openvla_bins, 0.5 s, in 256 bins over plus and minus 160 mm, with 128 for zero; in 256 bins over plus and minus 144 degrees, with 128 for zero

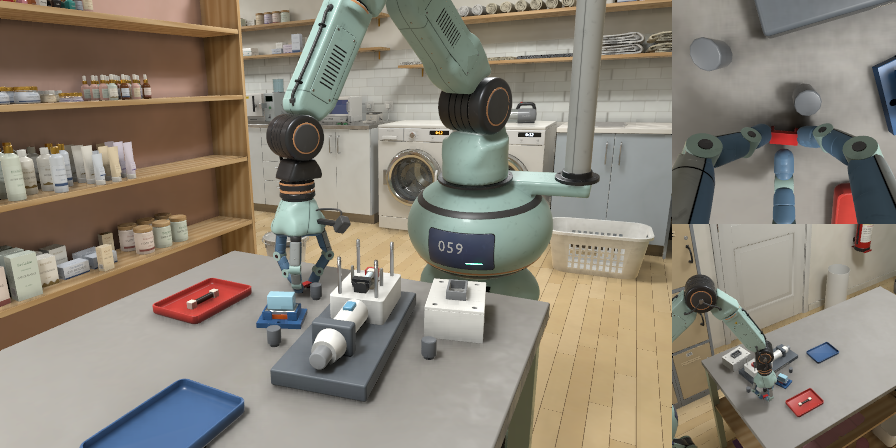R -61 100 903, 2 96 26, -90 14 -41, 19, tips 0 -21 146, 16 12 146, -10 6 143. Base. Camera 1145, -3 -97 -26

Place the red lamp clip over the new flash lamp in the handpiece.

128 112 124 128 128 128 6 128 128 128 128 127 128 128 128 128 128 128 128
